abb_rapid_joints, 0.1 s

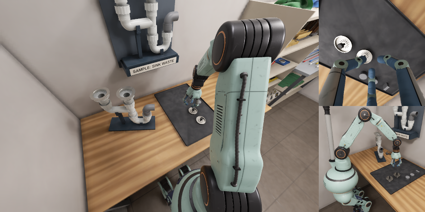R joints 32 26 105 8 42 -40, 389 -256 112, -1 1 -100, 100 3 -1, 31, tips 0 -23 147, 20 12 147, -20 12 147. Torso joints 246. Base. Camera 42 174 708, 56 -30 -78, -47 -88 0
MoveAbsJ [32.3,25.9,105.2,7.8,41.9,-39.8], vmax, fine, tool0;
g_MoveTo 30.8;
Set_thumb [0.0,-23.5,146.8];
Set_index [20.4,11.7,146.8];
Set_middle [-20.2,11.5,146.8];
Set_torso [246.0];
Set_base [0.0,0.0,0.0];

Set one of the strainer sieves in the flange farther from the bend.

MoveAbsJ [35.5,30.1,103.6,8.4,39.3,-43.7], vmax, fine, tool0;
g_MoveTo 31.0;
Set_thumb [0.0,-23.1,147.0];
Set_index [20.8,11.7,146.9];
Set_middle [-20.5,11.6,146.9];
Set_base [0.1,0.0,0.0];
